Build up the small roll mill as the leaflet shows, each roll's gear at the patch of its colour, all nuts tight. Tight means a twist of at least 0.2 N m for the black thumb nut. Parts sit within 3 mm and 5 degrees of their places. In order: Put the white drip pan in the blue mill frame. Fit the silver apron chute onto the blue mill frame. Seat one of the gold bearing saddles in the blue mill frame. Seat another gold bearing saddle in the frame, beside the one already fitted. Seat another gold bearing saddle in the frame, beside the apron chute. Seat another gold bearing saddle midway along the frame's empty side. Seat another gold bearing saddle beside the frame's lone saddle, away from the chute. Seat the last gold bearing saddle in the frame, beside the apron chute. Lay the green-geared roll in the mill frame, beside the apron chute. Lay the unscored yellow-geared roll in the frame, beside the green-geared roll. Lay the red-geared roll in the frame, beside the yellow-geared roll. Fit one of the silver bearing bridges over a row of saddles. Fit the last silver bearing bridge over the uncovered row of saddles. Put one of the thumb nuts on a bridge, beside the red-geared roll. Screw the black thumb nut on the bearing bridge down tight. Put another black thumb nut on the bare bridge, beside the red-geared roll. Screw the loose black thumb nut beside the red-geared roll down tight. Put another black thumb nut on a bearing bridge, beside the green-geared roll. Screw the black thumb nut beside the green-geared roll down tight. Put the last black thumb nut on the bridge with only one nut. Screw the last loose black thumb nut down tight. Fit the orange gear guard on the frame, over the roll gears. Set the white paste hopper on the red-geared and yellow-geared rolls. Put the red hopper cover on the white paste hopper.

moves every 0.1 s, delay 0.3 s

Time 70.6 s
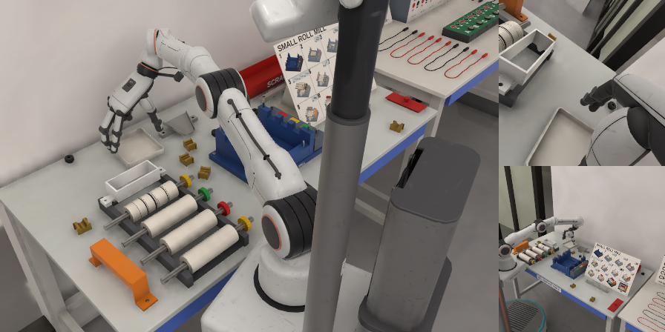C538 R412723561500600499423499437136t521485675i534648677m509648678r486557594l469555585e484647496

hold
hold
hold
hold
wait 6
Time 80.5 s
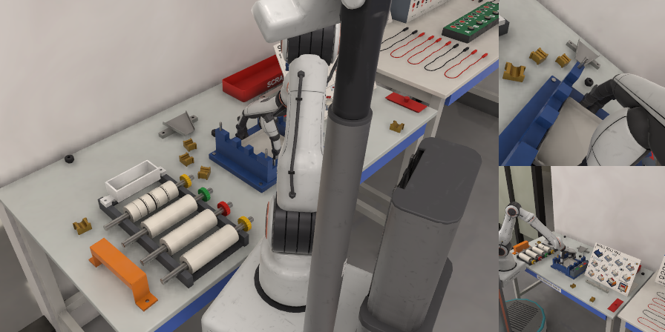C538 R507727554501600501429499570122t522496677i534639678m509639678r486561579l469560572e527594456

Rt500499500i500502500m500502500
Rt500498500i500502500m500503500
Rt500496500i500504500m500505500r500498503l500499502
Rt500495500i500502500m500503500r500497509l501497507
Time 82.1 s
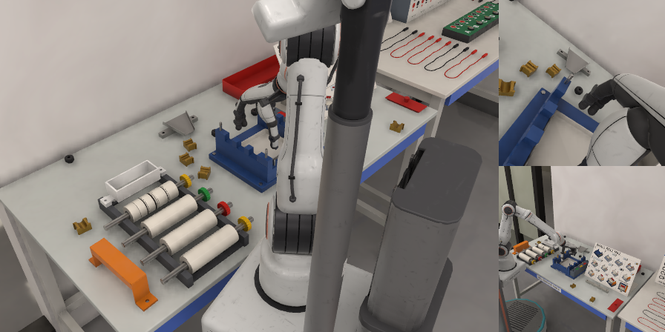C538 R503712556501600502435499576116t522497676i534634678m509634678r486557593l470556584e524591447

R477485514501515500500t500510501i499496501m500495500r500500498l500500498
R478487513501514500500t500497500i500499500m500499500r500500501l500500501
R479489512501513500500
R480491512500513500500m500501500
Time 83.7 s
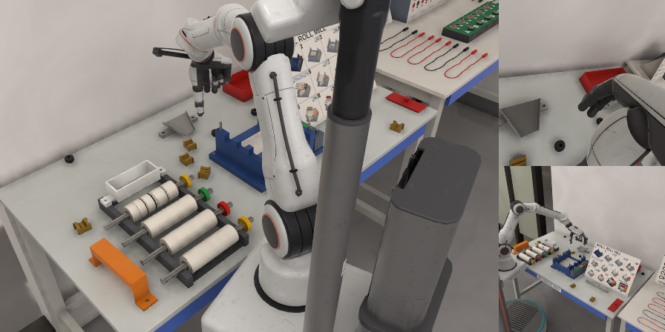C538 R462703582500600500524500597110t522501677i534632678m509632678r486557594l469556585e502601465

R474519516500517499500
R475518515500516499500
R476517514501516500500
R481515511501513500500
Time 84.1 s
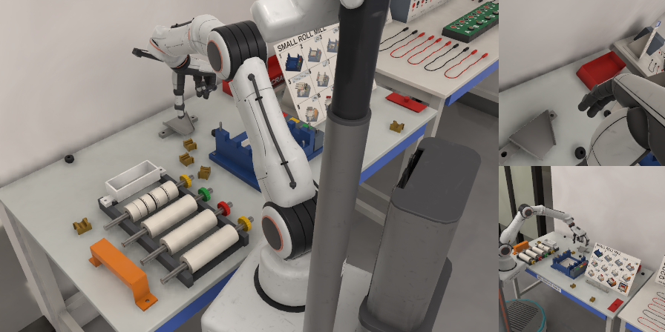C538 R451711589500600499549501587110t522501677i534632678m509632678r486557594l469556585e489615477

R487513508500509500500
R492509504500505501500
R497503501
hold
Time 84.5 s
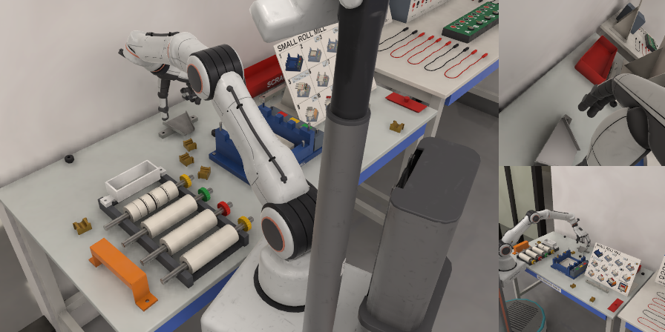C538 R441719595500600499568500574110t522501677i534632678m509632678r486557594l469556585e480632485

hold
hold
hold
hold
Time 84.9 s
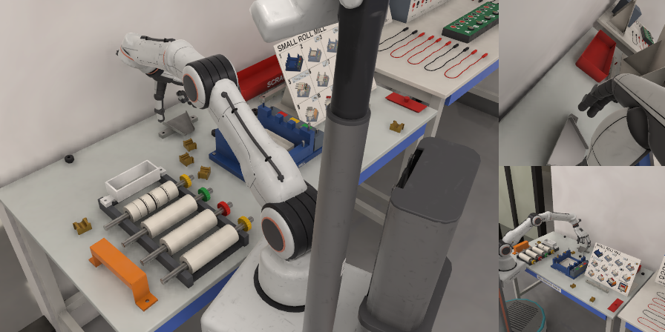C538 R440721596500600499570501572110t522501677i534632678m509632678r486557594l469556585e479634486

R501498499
hold
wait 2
R500505500
R500512500501501500500
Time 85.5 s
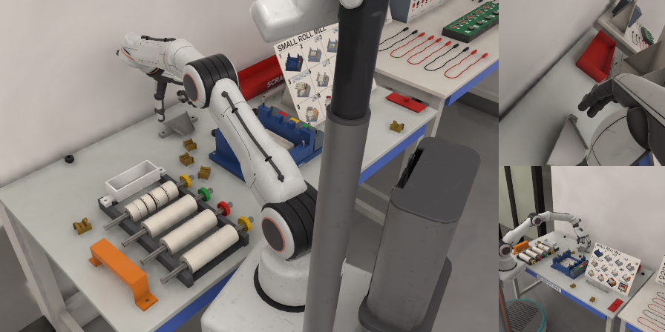C538 R440720596499600499569501572110t522501677i534632678m509632678r486557594l469556585e479633486

R500519499
R500519499i500498500m500497500
R500516499t500506500i500493500m500495500
R500511499t500509500i500496500m500495500
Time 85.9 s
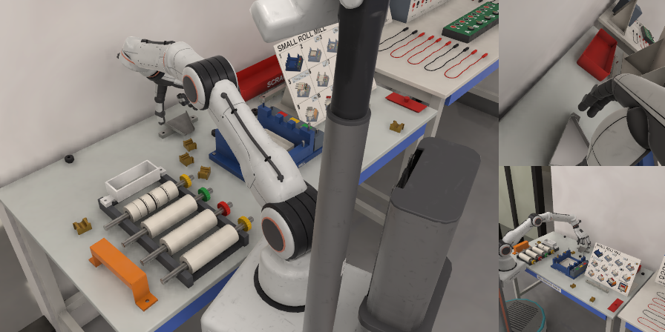C538 R440725596500600500570500571110t522501677i534632678m509632678r486557594l469556585e479636487

R501505498i500496500m500495500
Rt500502500i500496500m500495500
Rt500498500i500500499m500499500
Rt500506500i500497500m500496500r500500498l501500498
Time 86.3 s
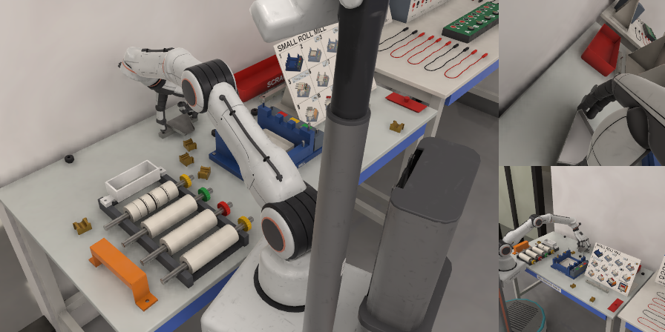C538 R440731596500600500570500571097t522509677i534627678m509627678r486557594l469556585e478637488

Rt500500499r499500500l501500500
Rt500502499i500494500m500495500
Rt499503500i500495500m500495500r500500501
Rt500505500i500495500m500495500
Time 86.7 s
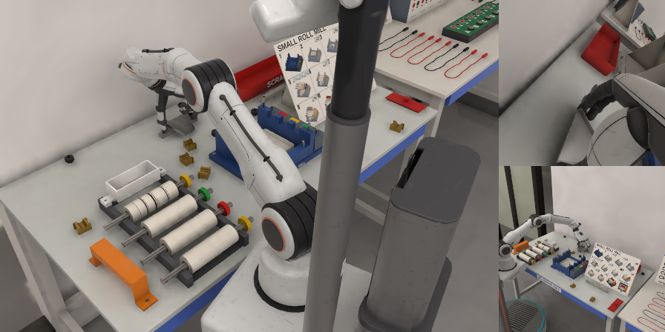C538 R440731596500600500570500571090t522512677i534624678m509622678r486557593l470556584e478637488

Rt500505500i500501500m500495500
Rt500499500i500501500m500495500
Rt500499500m500495500
Rm500495500
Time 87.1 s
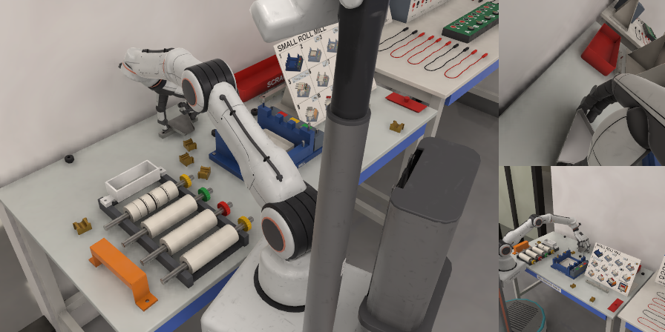C538 R440731596500600500570500571085t521512677i534621678m509616678r486557594l470556585e478637488

Rt500508500i500496500m500497499r500500499l500500499
Rt501520499i499491500m500492498r500500496l500500497
Rt502531497i499486500m500487497l501500496
Rt502531496i499485499m500486496r500500496l501501496
R500497500t502532496i499483499m500484496r500500496l501501496
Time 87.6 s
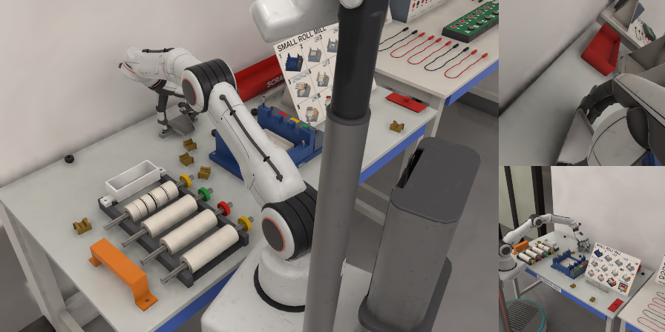C538 R440731596500600500570500571082t521514677i534621678m509613678r486557593l470556584e478637488

R501488499r500500496l501501496
R505477497501499500500r500501496
R515466490r500501496l500501497
R526461483500500500500
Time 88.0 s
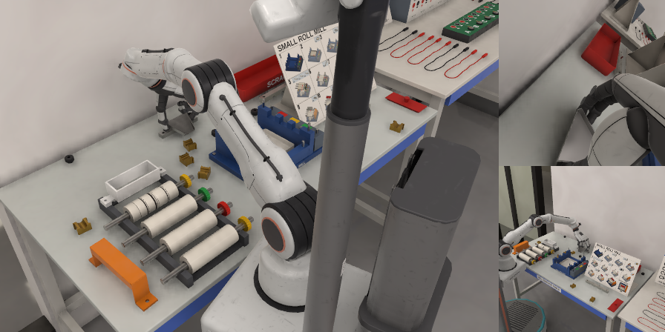C538 R440731596500600500570500571080t521515677i534620678m509612678r486557587l470557579e478637487

R533460478r499501496l500501497
R536461476
R538462475r499501497l500501497
R538462475
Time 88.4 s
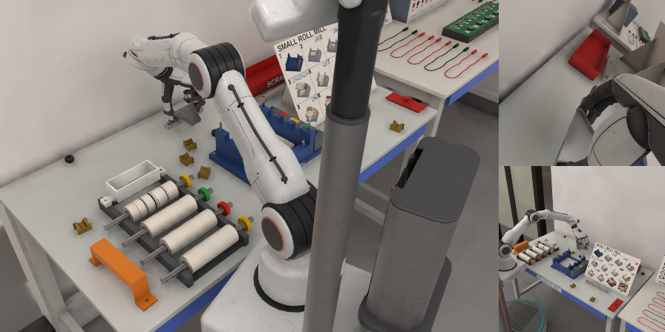C538 R449716590499600501569500572080t521515677i534620678m509612678r486558583l470558575e486620480

R537464475r500502498l500501498
R539466475499501499500
R542473473
R545481471
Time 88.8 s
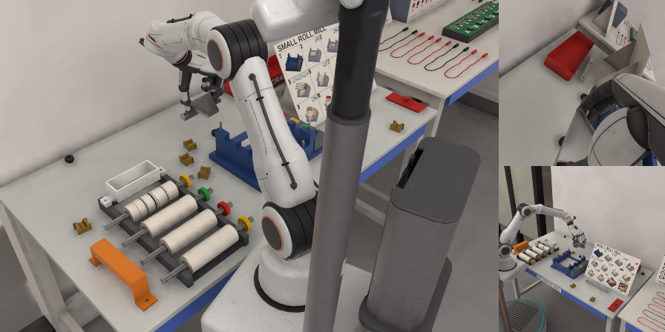C538 R465701580499600502569500572080t521515677i534620678m509612678r486559580l469559573e497604467

R547490469
R547495469
R548497469
R548497469
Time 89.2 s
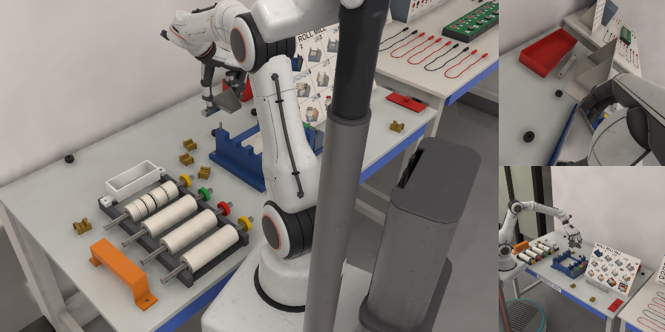C538 R484693568499600501570500572080t521515677i534620678m509612678r486560579l469559572e509594452

R547497469
R546498470
R546498471
R545498471
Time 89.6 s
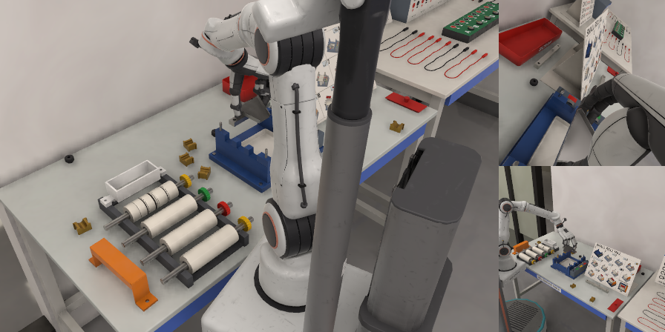C538 R505693555499600501570500572080t521515677i534620678m509612678r486560579l469559572e518589436

R537501475
R528508481
R516518490
R507526495500501498500t503532496m499485497r499501500
